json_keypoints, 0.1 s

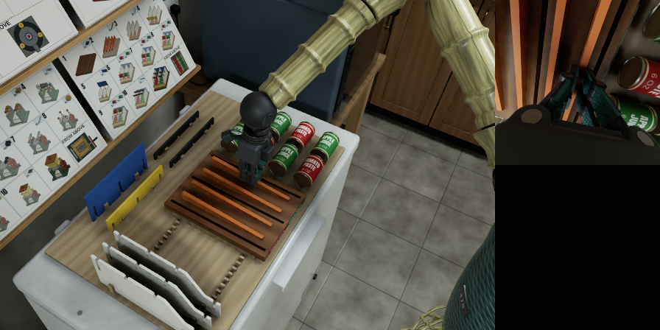R 669 -332 908, 3 3 -100, -39 -92 -4, 9. Camera 600 485 1884, 6 -66 -75, -99 -14 4
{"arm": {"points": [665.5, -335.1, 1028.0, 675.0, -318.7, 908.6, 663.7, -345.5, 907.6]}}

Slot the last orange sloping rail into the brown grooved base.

{"arm": {"points": [666.4, -335.4, 1024.6, 673.6, -322.4, 905.1, 665.6, -341.0, 904.3]}}
